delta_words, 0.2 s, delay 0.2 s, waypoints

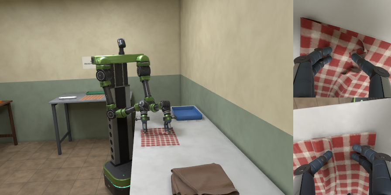R -44 690 1793, 1 100 1, -2 -1 100, 43, tips 0 -31 145, 12 32 146, -12 27 147. L 159 691 1777, 0 100 1, 23 1 -97, 44, tips 0 30 145, 12 -31 147, -12 -31 147. Base. Camera 709, -1 21 98, 100 4 0

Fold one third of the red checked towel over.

R down 2 near 6 tipnear 1 ccw 1 open 17t500487501i500503501m500507500 L right 2 down 2 near 6 tipaway 0 open 21t500512500i500493500m500492500 B500500500
